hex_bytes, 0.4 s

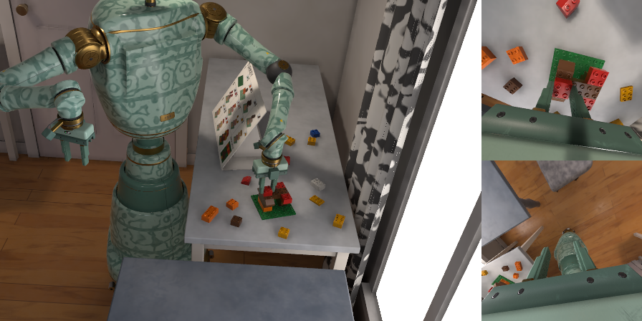R -411 955 1241, 0 100 0, -96 0 28, 45. L 177 1180 1422, -1 100 1, 95 0 30, 30. Base. Camera 1265, 4 60 80, 100 -7 0

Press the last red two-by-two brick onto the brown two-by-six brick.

8008008008008008009627FC8007D37EB8077FD987800800800
